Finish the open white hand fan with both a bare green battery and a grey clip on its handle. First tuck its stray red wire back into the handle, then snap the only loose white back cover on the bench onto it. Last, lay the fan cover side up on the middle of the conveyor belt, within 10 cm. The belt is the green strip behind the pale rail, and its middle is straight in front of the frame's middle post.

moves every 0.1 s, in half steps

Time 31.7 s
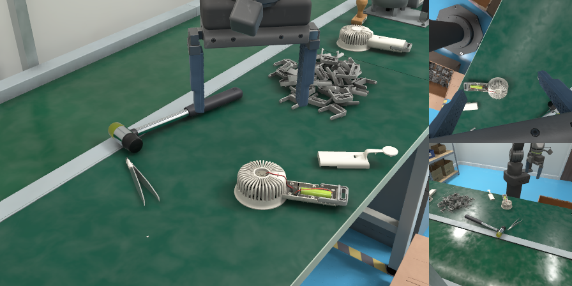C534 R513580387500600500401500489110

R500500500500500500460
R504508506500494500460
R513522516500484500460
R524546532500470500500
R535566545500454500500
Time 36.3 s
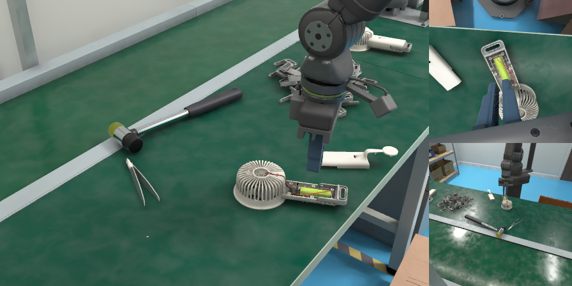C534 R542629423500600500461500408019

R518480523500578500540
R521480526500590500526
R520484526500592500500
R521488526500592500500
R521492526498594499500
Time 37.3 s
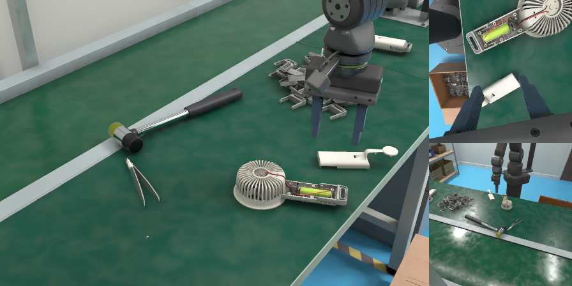C534 R552625436500600500407500538056

R521508528502592501500
R521512528500594500500
R521516526500594500500
R520520526500592500500
R520522526501588498500
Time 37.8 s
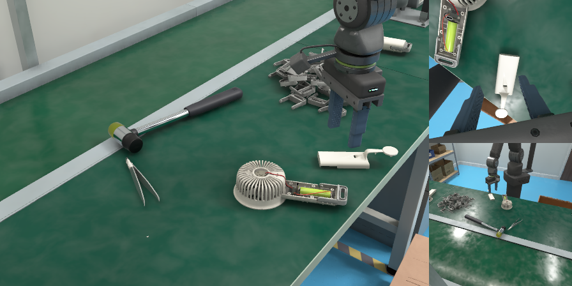C534 R558629444500600500473500596056

R515518521501570498500
R511514515500548500500
R504506506502524501500
hold
hold
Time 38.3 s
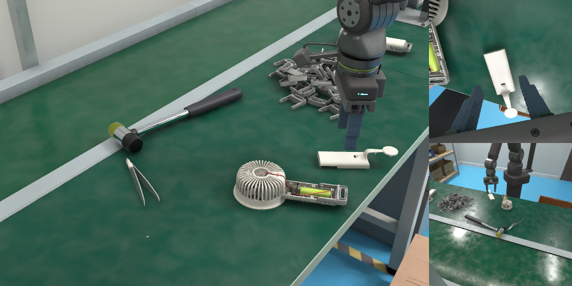C534 R560631446500600500504500600056

hold
R503516499
R504532500
R504546500
R503548499500502500500
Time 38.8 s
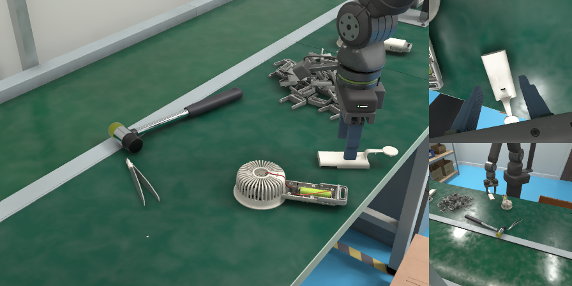C534 R561638446500600500503500600056

R501544498
R500532500
R500518500
hold
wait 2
R500500500500500500478
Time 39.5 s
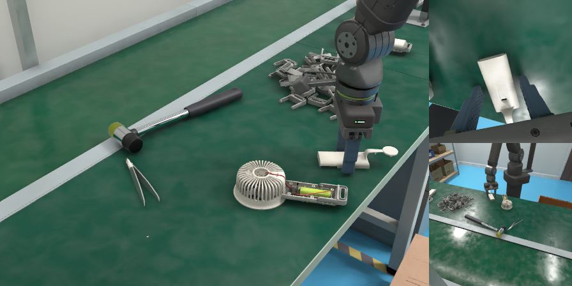C534 R561644446500600500504500600056

hold
hold
hold
hold
hold
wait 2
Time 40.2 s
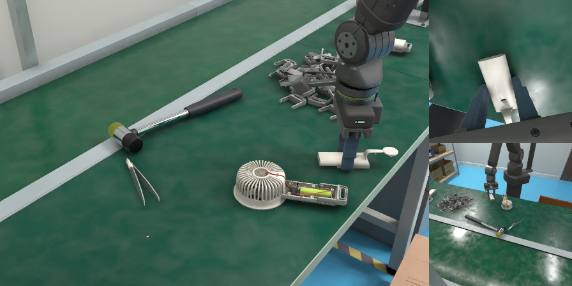C534 R561644446500600500504500600036

R500480500500498500500
R498456499500492500500
R491430490500468500500
R484418482500442500500
R480430474500418500500
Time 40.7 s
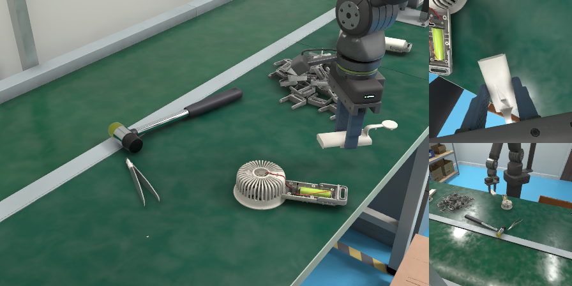C534 R559631444500600501483499599036

R477454473498404499500
R475478472498402499500
R475488472500400500500
R476494470500400500500
R476498470500402500500
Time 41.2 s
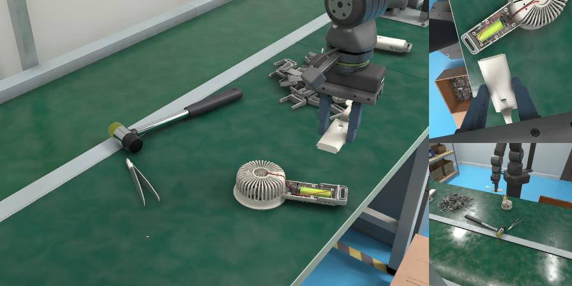C534 R552624436500600500409500542036

R475502472498400499500
R475504472498400499500
R475506472500400500500
R476508470499400502500
R475512472499400502500
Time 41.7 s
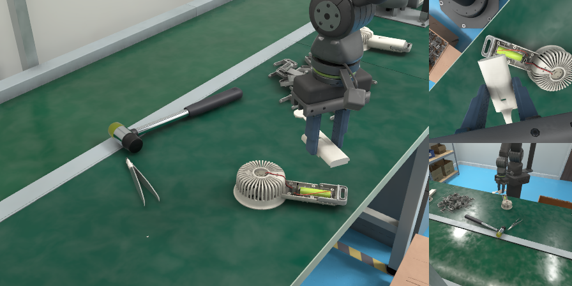C534 R546625429500600500410500456036

R475514472500400500500
R476516470500400500500
R478518471500404500500
R482518477500422500500
R485514483500446500500
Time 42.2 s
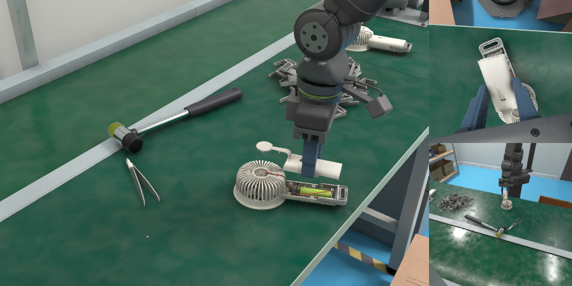C534 R540630422500600500469500405036

R492506492500472500500
hold
hold
R502516501500498500493
R504532500
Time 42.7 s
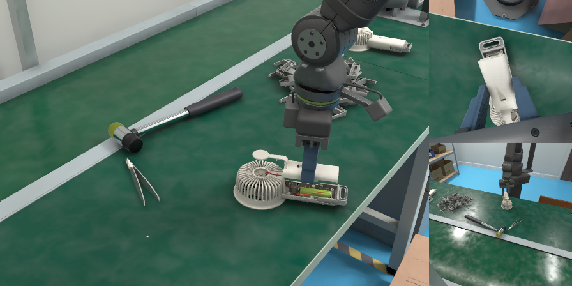C534 R540632421500600500478500402036

R504538500500498500493
R503532499
R500526500
R500520500
R500514500
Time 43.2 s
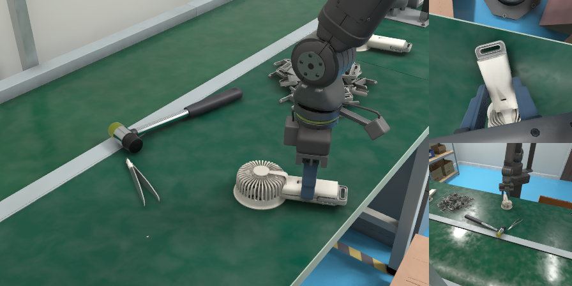C534 R540639421500600500479500402038

R502514501
hold
R500506500
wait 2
R500508500
R500512500
R500514500
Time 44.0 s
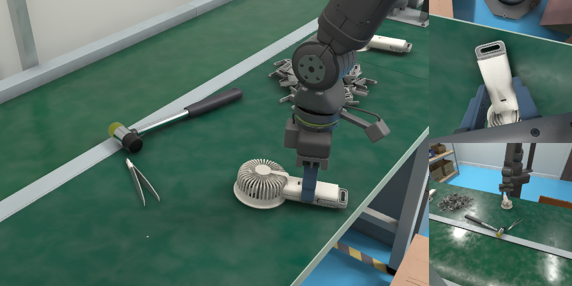C534 R541640421500600500478500402038

R500516500
R500518500
R500518500
R500518500
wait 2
R500508500500500500514
R500502500
R500500500
hold
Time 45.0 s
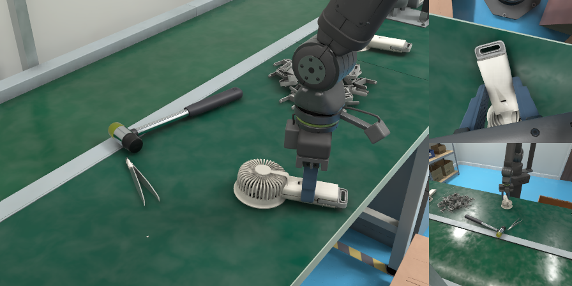C534 R540641421500600500479500402038

hold
hold
hold
hold
R500486500
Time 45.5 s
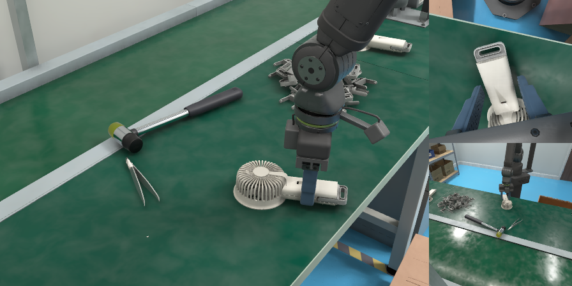C534 R540641421500600500479500402052

R500474500
R498468499
R498472499
R500480500
hold
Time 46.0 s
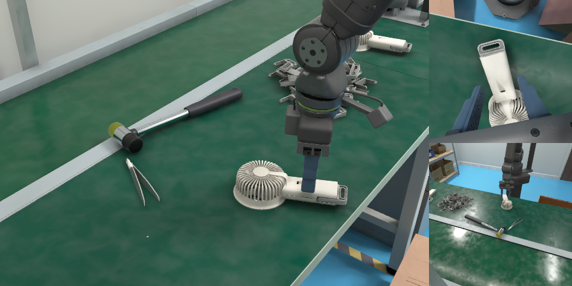C534 R540634421500600500479500402052

hold
hold
R500500500500500500460
R500500500500500500460
R500500500500500500460
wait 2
R500500500500500500469
hold
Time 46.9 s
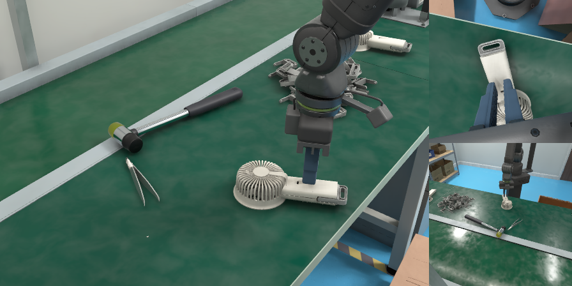C534 R540634421500600500479500402012

hold
hold
hold
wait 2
R500510500
R500520500
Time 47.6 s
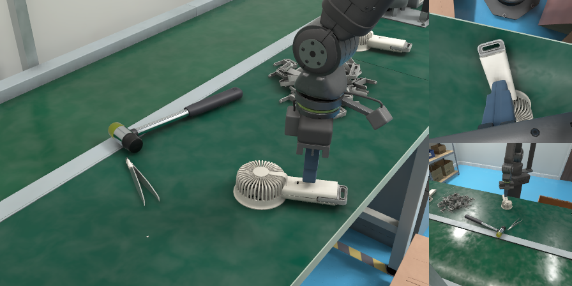C534 R540635421500600500479500402000

R500524500
R500520500
R500518500
R501524498
R503526499
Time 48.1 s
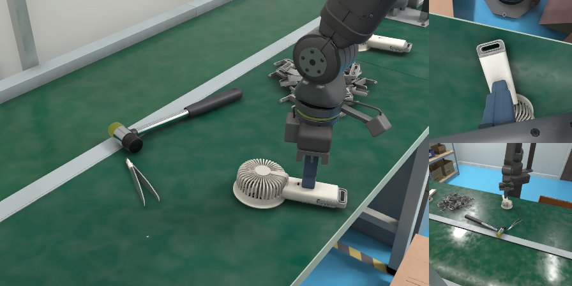C534 R540638421499600501479501402000

R503532499
hold
R503532499
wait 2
R503516499
R501498498
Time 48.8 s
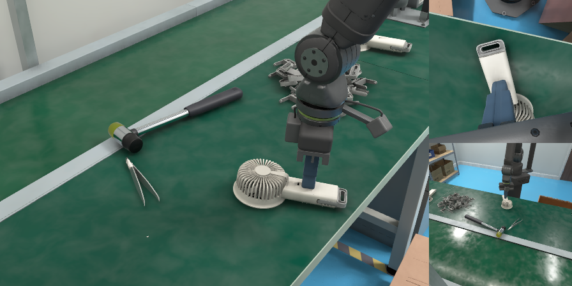C534 R540638421498600501478500402000

R500482500
R500468500
R500474500
hold
R500498500
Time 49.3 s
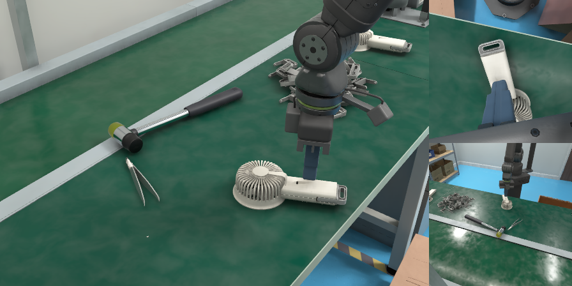C534 R540633421500600500479500402000

hold
R500500500500500500540
R500500500500500500540
R500500500500500500540
R500500500500500500540
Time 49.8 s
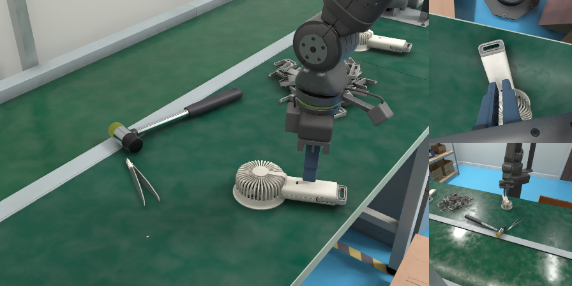C534 R540633421500600500479500402019

R500500500500500500537
hold
hold
hold
R499514502
R499526502
